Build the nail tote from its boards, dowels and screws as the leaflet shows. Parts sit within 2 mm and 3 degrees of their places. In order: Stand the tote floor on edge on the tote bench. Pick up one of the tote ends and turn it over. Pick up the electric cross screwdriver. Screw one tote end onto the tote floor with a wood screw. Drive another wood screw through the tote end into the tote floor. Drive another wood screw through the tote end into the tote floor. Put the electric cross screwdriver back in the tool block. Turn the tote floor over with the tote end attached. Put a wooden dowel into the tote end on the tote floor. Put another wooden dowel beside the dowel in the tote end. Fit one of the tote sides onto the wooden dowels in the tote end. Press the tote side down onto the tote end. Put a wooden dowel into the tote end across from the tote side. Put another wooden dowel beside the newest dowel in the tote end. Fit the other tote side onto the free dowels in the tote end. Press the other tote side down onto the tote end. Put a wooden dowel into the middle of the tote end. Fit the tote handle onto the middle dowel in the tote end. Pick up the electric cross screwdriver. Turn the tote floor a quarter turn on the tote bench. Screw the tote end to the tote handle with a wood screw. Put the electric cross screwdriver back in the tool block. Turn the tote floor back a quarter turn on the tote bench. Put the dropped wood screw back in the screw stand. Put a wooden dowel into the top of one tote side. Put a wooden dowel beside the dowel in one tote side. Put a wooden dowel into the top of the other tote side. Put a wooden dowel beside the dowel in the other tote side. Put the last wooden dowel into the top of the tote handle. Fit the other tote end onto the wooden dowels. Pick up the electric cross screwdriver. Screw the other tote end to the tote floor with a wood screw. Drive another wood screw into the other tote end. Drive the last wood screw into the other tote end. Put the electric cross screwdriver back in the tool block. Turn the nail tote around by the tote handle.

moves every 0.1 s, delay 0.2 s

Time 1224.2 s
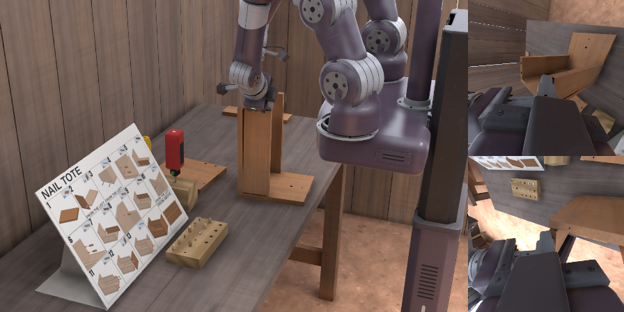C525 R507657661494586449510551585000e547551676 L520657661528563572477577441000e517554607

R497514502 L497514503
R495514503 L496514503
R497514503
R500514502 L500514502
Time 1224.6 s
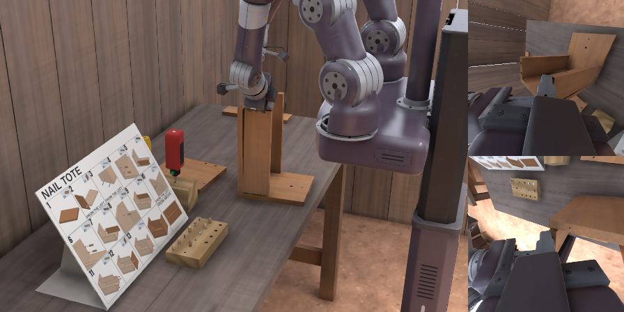C525 R507657661494586449510551585000e546552676 L520657661528564572477577440000e516554607

R502514501 L502515501
R504514500 L504515501
R503515501 L503514501
R500514502 L500514502
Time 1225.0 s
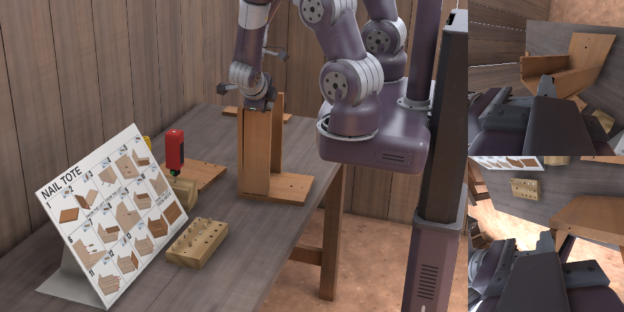C525 R507657661494586449510551585000e547551676 L520657662528564572477577441000e517554607

R497514502 L497514503
R496514503 L496514503
R495514503 L495514504
R495514503 L495515504
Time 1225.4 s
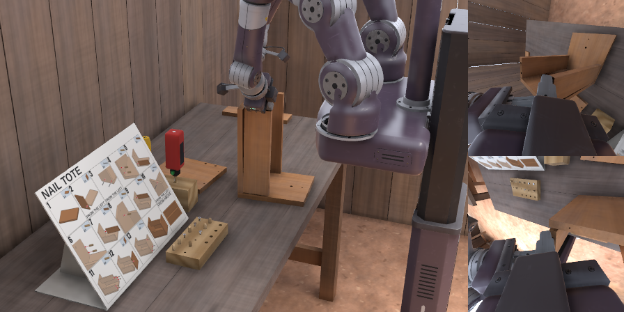C525 R507657661494586449510551585000e546552676 L520657661528564572477577440000e516554607

R495514503 L495515504
hold
R496515503 L496514503
hold
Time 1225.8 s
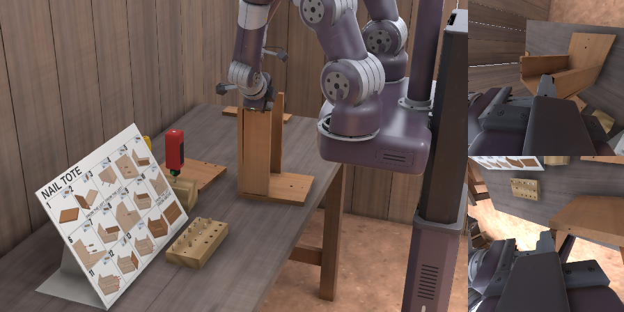C525 R506657661494586449510551585000e545552676 L520657662529564572478577440000e516555607

hold
L497514503
R500514502 L500514502
R503514501 L503514501
R505514500 L505514500
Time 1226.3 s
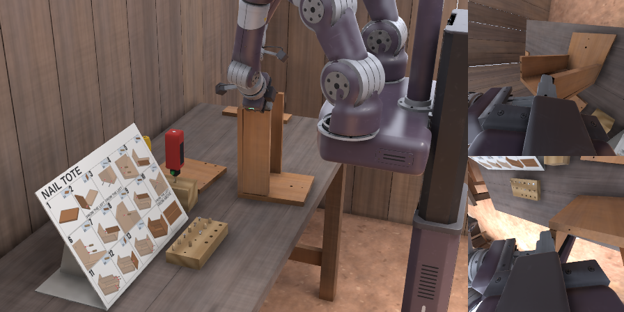C525 R506657661495586449510551585000e545552676 L519657662529564571478577440000e516555607

hold
R502514501 L502514501
R499514502 L499514502
R497514502 L497514503
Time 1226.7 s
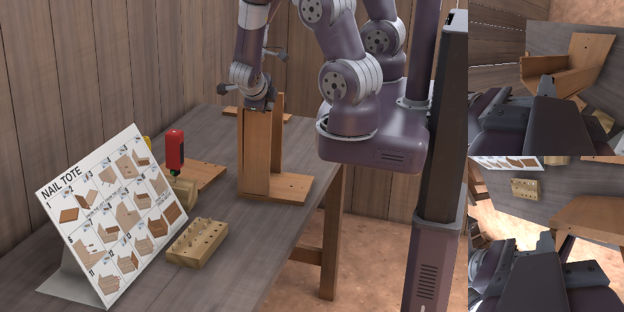C525 R507657661494586449510551585000e547551676 L520657662528564572477577441000e517554607

R496514503 L496514503
R498514502 L498514503
R501514501 L502514502
R503514501 L503515501
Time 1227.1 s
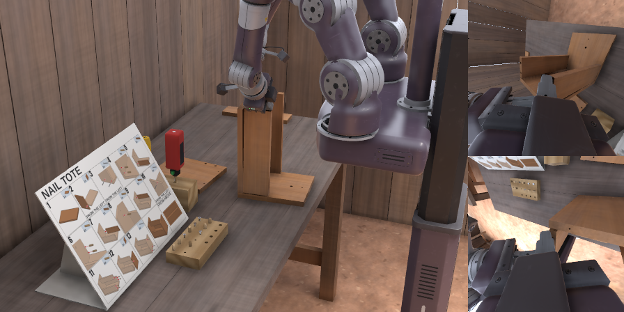C525 R507657661494586449510551585000e546552676 L520657662529564572478577440000e516554607

R504514500 L504515501
R502514501 L502514501
R499514502 L499514502
R497514503 L497514503
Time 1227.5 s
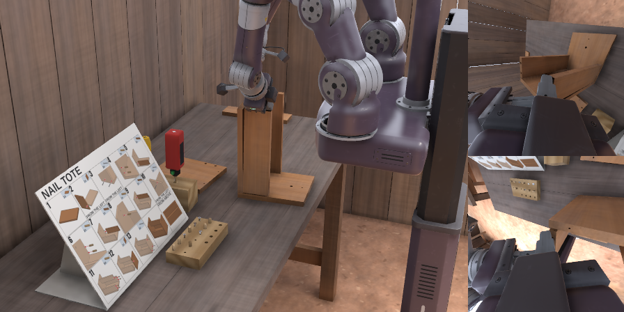C525 R507657661494586450510551586000e547551676 L520657661528564572477577441000e517554607

R496514503 L496514503
R498514502 L498515503
R501514501 L501515502
R503515501 L503515501
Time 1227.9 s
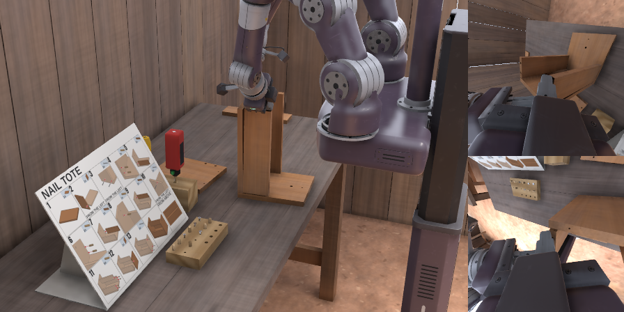C525 R507657661494586449510551585000e546552676 L520657662529564572478577440000e516555607

R504515500 L504514501
R502514501 L502514501
R499514502 L499514502
R497514503 L497514503
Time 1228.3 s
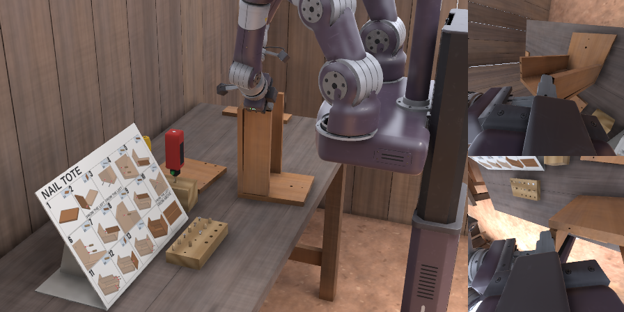C525 R507657661494586449510551586000e547551676 L520657661528564572477577441000e517554607

R496514503 L496514503
R498514502 L498515503
R501514501 L501515502
R503514501 L503514501
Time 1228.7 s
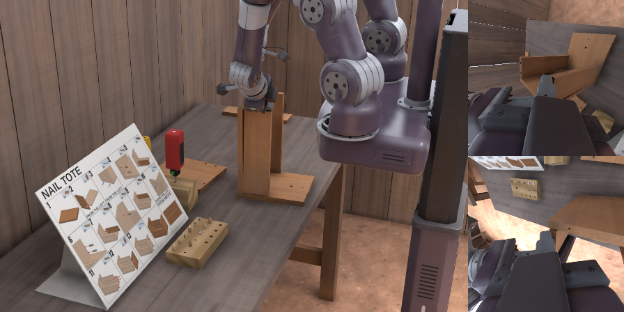C525 R507657661494586449510551585000e546552676 L520657662529564572478577440000e516555607

R504515500 L504514501
R502514501 L502515501
R499514502 L499514502
R497514502 L497514503
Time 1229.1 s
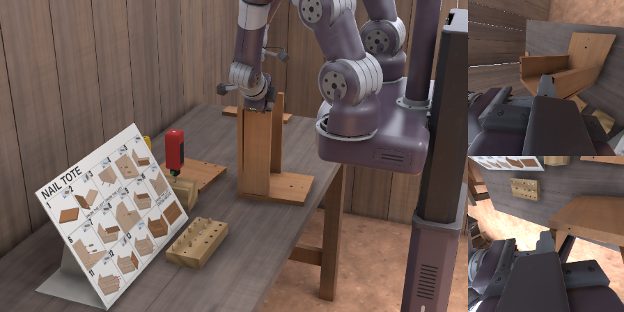C525 R507657661494586449510551586000e547551676 L520658662528564572477577441000e517554607

R496514503 L496514503
R498514502 L498515503
R501514501 L501515502
R503514501 L503515501
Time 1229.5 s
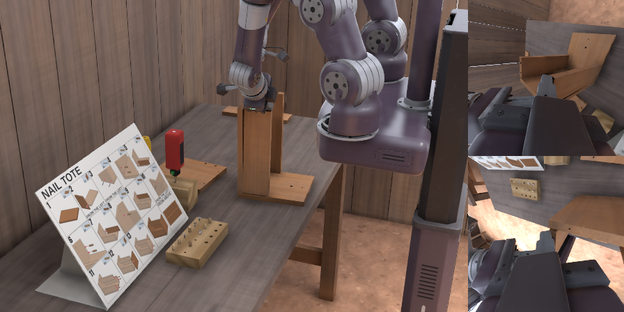C525 R507657661494586449510551585000e546552676 L520658662529564572478577440000e516555607

R504515500 L504514501
R502514501 L502514501
R499514502 L499514502
R497514502 L497514503
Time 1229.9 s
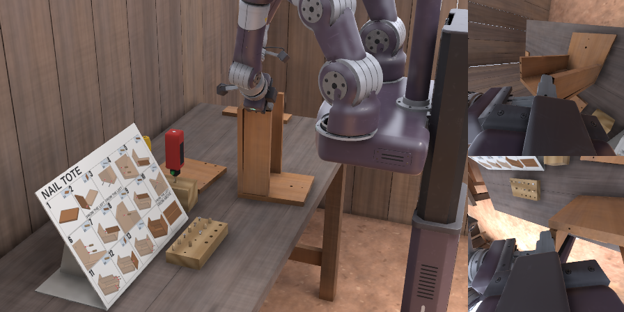C525 R507657661494586449510551586000e547551676 L520658661528564572477577441000e517554607

R496514503 L496515503
R498514502 L498514503
R501514501 L501514502
R503515501 L503515501
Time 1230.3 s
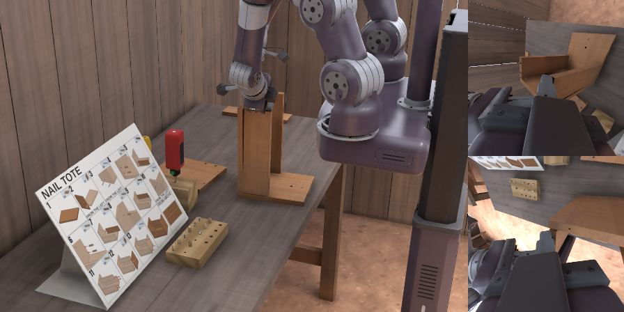C525 R507657661494586449510551585000e546552676 L520658662529564572478577440000e516555607

R504514500 L504515501
R502514501 L502514501
R499514502 L499514502
R497514503 L497514503
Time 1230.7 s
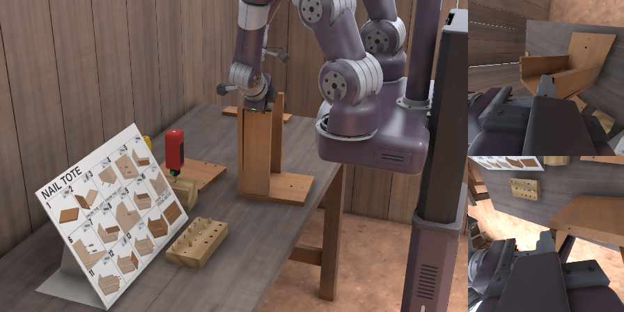C525 R507657661494586450510551586000e546551676 L520658661528564572477577441000e517554607

R496514503 L496514503
R498514502 L498515502
R501514501 L501515502
R503515501 L503515501
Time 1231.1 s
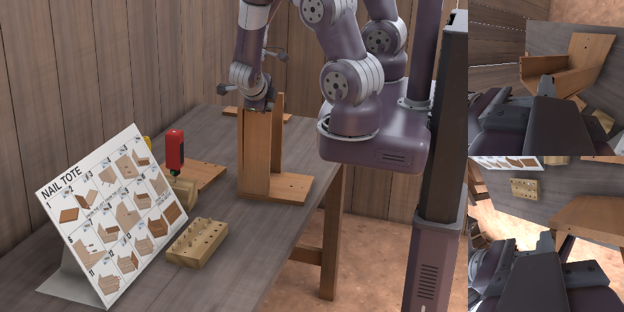C525 R507658661494586449510551585000e546552676 L520658662529564572478577440000e516555607

R504515500 L504514501
R502514501 L502514501
R499514502 L499514502
R497514502 L497514503
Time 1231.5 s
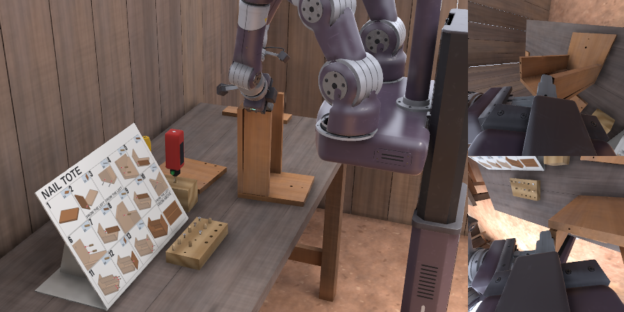C525 R507658661494586449510551586000e546551676 L520658661528564572477577441000e517554607

R495514503 L495515503
R495514503 L495515504
R495514503 L495514504
R496515503
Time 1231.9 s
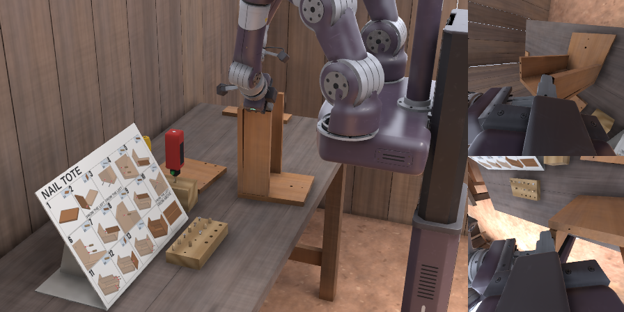C525 R507658661494586449510551585000e545552676 L520658662529564572478577440000e516555607

R496515503
hold
L497515503
hold
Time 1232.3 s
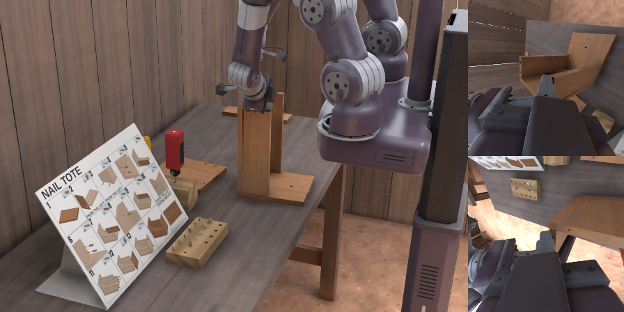C525 R506658661495586449510551585000e545552676 L519658662529564572478577440000e516555607

L497515503
hold
R501514501 L501515502
R504514500 L504514501
R505514500 L505514501
L505514501
R502514501 L502514501
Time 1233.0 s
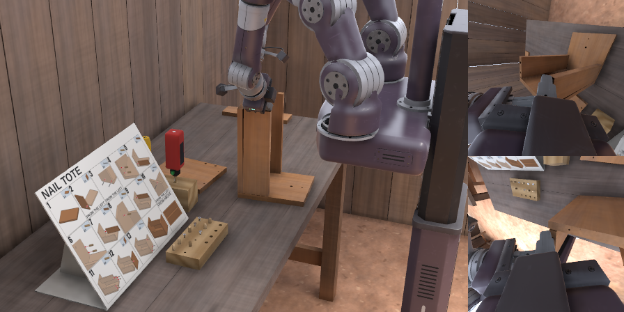C525 R507658661494586449510551585000e546552676 L520658662529564572478577440000e517555607

R499514502 L499514502
R497514502 L497514503
R496514503 L496514503
R499514502 L499514502
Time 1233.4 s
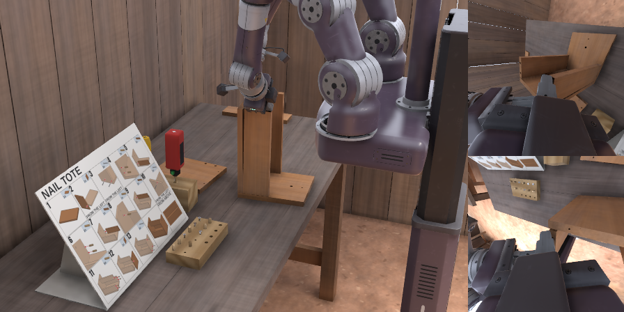C525 R507658661494586449510551585000e546552676 L520658662528564572477577440000e516555607

R502514501 L502515502
R503515500 L504515501
R504515500
R502514501 L502514501
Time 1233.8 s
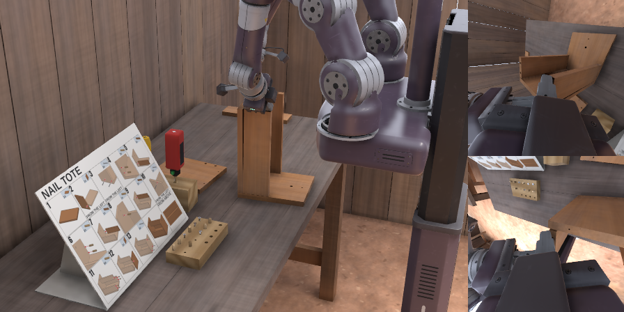C525 R507658661494586449510551586000e546552676 L520658662528564572477577440000e517555607

R499514502 L499514502
R497514502 L497514503
R496514503 L496515503
R498514502 L498514503
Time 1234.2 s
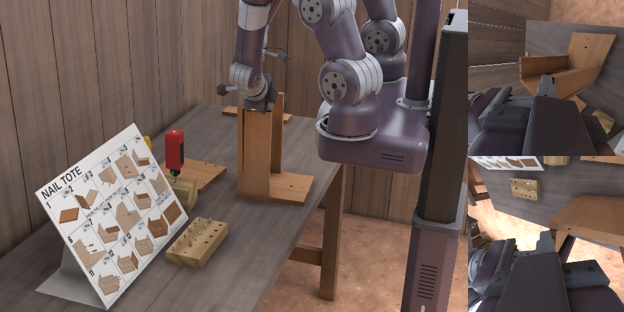C525 R507658661494586449510551585000e546552676 L520658662528564572477577440000e516555607

R502514501 L502515502
R503514501 L504515501
R504515500
R502514501 L502514501
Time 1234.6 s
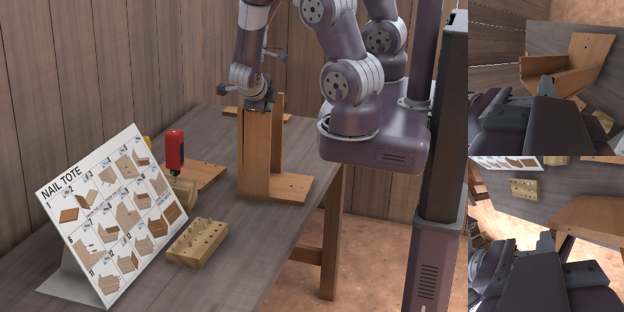C525 R507658661494586449510551586000e546552676 L520658662528564572477577441000e517555607

R499514502 L499514502
R497514502 L497514503
R496514503 L496514503
R499514502 L499515502
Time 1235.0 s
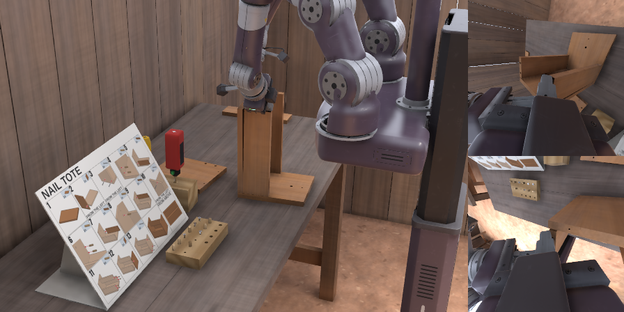C525 R507658661494586449510551585000e546552676 L520658662528564572478577440000e516555607

R502514501 L502515502
R504515500 L504515501
hold
R502514501 L502514501
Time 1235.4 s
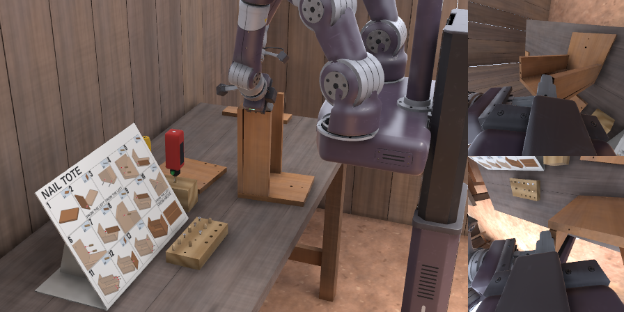C525 R507658661494586449510551586000e546552676 L520658662528564572478577441000e516555607

R500514502 L500514502
R498514502 L498514503
R497514502 L497514503
R499514502 L499515502
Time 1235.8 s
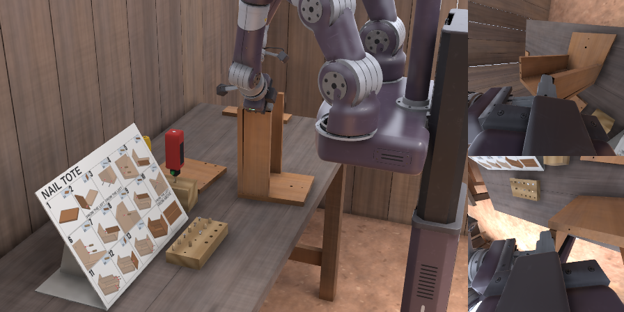C525 R507658661494586449510551585000e546552676 L520658662528564572478577440000e516555607

R502514501 L502515501
R504514500 L504515501
R504515500 L505514501
R503515501 L503514501
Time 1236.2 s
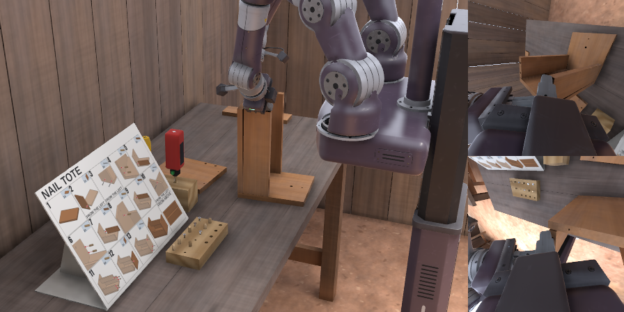C525 R507658661494586449510551586000e546552676 L520658662528564572478577441000e517555607

R500514502 L500514502
R498514502 L498515503
R497514502 L497515503
R499514502 L499514502
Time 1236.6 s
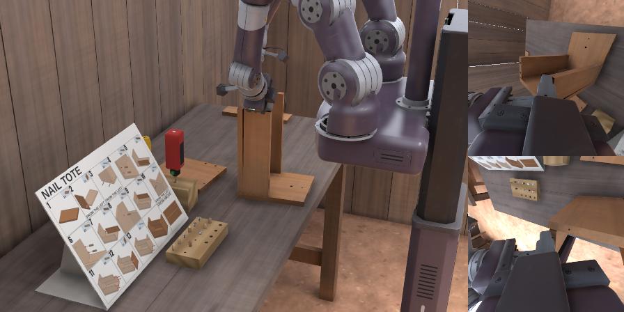C525 R507658661494586449510551585000e546552676 L520658662528564572478577440000e516555607

R502514501 L502514501
R504515500 L504515501
R505514500 L505515500
R503514501 L503514501
